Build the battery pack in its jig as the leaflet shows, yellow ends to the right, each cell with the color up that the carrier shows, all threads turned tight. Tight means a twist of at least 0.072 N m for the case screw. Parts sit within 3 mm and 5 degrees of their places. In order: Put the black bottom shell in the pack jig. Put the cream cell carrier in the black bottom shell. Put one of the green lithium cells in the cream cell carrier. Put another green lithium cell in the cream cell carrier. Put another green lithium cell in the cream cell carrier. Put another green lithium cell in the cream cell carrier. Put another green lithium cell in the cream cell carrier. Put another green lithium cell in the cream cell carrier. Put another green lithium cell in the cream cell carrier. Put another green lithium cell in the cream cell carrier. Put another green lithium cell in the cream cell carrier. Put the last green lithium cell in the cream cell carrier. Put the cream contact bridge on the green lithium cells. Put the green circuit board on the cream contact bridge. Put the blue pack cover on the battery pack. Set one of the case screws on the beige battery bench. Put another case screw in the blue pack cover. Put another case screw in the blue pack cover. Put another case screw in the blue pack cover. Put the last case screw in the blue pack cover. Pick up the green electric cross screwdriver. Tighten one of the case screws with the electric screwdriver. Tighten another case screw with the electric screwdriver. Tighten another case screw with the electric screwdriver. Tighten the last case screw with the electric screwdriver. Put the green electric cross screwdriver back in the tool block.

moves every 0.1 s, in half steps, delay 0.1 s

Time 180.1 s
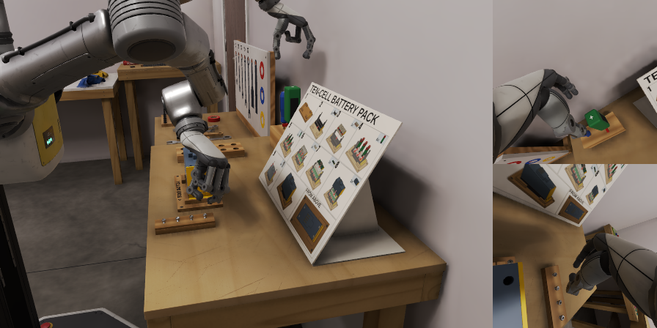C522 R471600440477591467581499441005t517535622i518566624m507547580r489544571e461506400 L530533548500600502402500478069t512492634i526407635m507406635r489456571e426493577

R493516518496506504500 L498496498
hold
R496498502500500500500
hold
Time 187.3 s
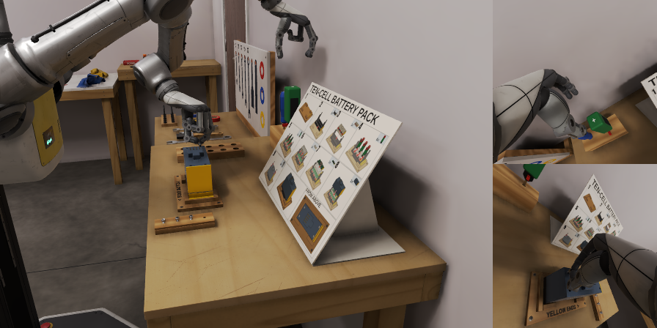C522 R462586501510596474594483472000t518541623i519557624m507547575r489545566e454492455 L530533548501600503402501478069t512492634i526407635m507406635r489456571e426493577

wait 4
R498500498
R498502498
hold
R498502498
Rt500503499i500499499
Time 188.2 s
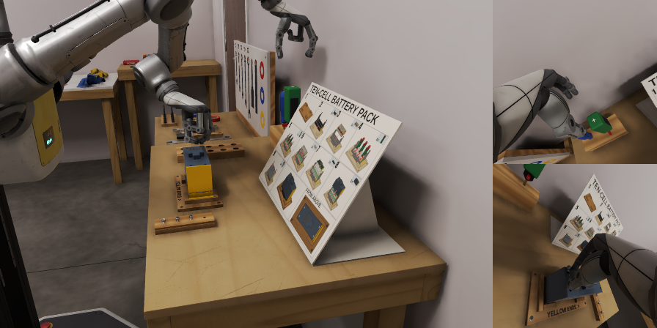C522 R462586501510596474594483472000t518542622i520556623m507547575r489545566e454492455 L530533548501600503402501478069t512492634i526407635m507406635r489456571e426493577

hold
hold
hold
hold
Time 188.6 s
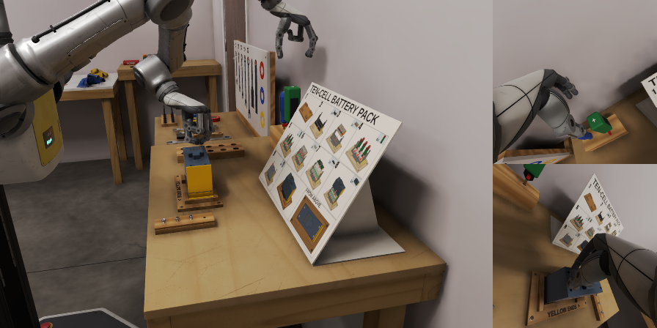C522 R462586501510596474594483472000t518543622i520556623m507547575r489545566e454492455 L530533548501600503402501478069t512492634i526407635m507406635r489456571e426493577

hold
hold
hold
hold
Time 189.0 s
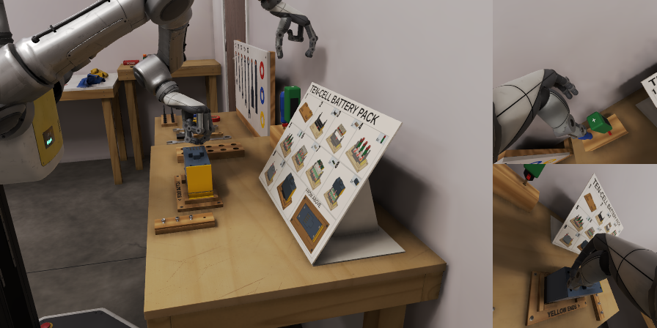C522 R462586501510596474594483472000t518543622i520556623m507547575r489545566e454492455 L530533548501600503402501478069t512492634i526407635m507406635r489456571e426493577

Rt499500500i500501500m499500501r500499501
Rt499496500i499505500m499500502r500499503
Rt499493500i499509500r500499505
Rt499493500m500500502
Ri499505501m500500502
R498496498m500500502
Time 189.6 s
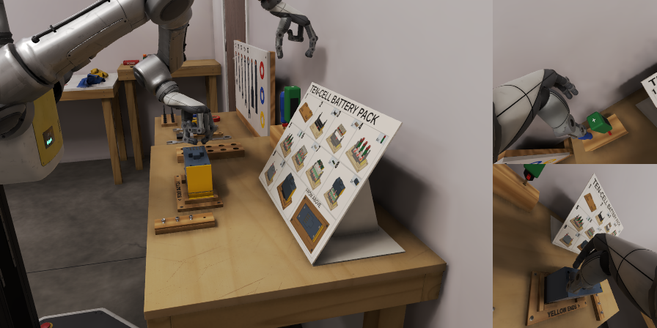C522 R462586501510596474594483472004t517536622i519565623m507547577r489544571e454492455 L530533548501600503402501478069t512492634i526407635m507406635r489456571e426493577

R496484494m500500502
R497468488498502500500m500500502
R496470466498506502500
R494482446496510506500
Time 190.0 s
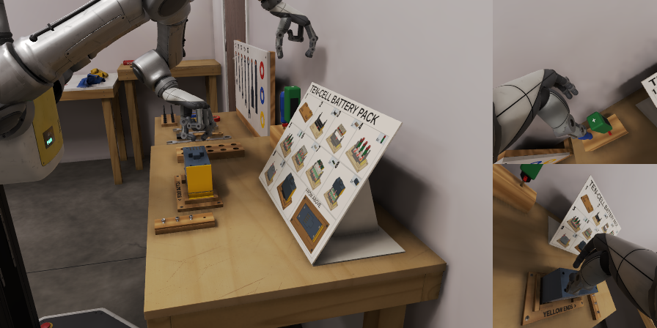C522 R462582500510596474594483471005t517535622i518566624m507546579r489544571e453490454 L530533548501600503402501478069t512492634i526407635m507406635r489456571e426493577

R495492434496510508500e508492452
R495498432496512508500e508494454
R492504420494514510500
R490512401491518512500
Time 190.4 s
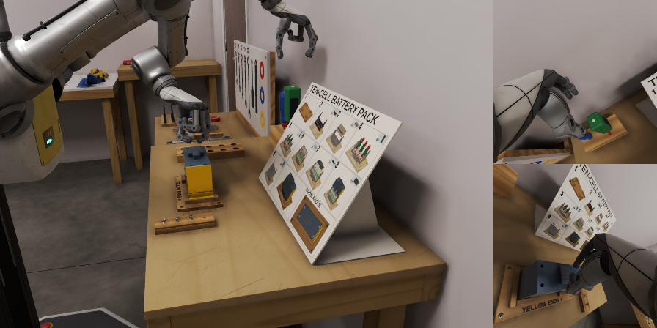C522 R460582484501595470592487463005t517535622i518566624m507546580r489544571e455487441 L530533548501600503402501478069t512492634i526407635m507406635r489456571e426493577

R491518391491520514500
R491524387493520514500
R491532389493520514500
R491540391493520514500e512530420
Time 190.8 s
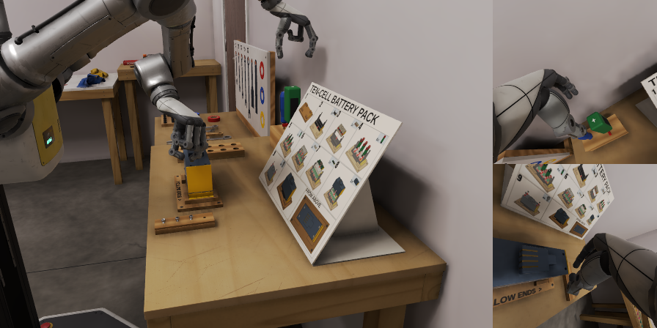C522 R458587461487593466587494451005t517535622i518566624m507546580r489544571e458491423 L530533548501600503402501478069t512492634i526407635m507406635r489456571e426493577

R491546397493518514500e509532426
R492550404493516512500e509536430
R493554426496514510500e510538450
R494552452498510506500e513540475
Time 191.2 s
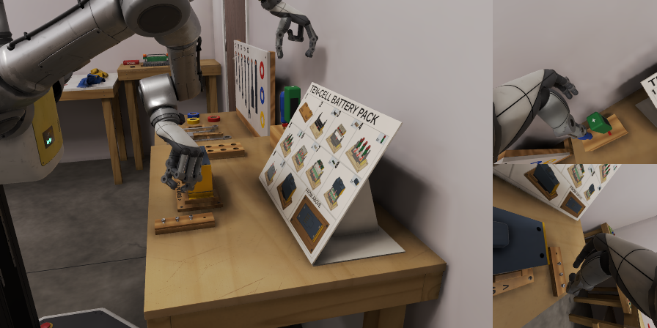C522 R456597441475591466581500441005t517535622i518566624m507546580r489544571e460497409 L530533548501600503402501478069t512492634i526407635m507406635r489456571e426493577

R497534478498504502500
hold
hold
hold
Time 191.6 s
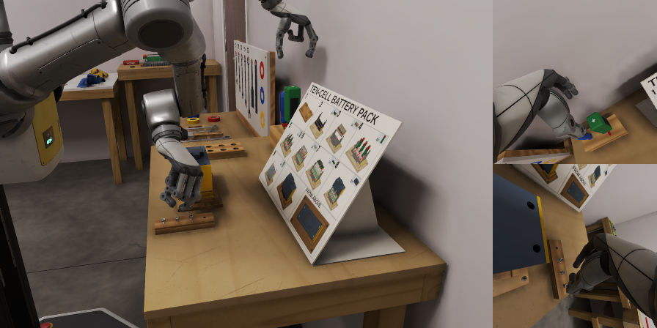C522 R456602438473590465579500439005t517535622i518566624m507546580r489544571e461501408 L530533548501600503402501478069t512492634i526407635m507406635r489456571e426493577

R496498500
hold
R498506500
R498520500
